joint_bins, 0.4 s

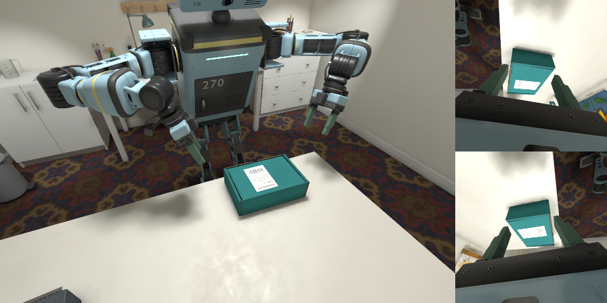R joints 109 64 -86 123 -89 68 -26, 445 -215 992, 19 37 -91, -98 12 -15, 80. L joints 116 62 -94 118 -84 64 -36, 467 210 994, 17 -39 -91, 98 2 18, 80. Torso joints 444. Base. Camera 954 -304 1391, -74 27 -62, 36 93 -2

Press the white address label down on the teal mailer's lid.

done
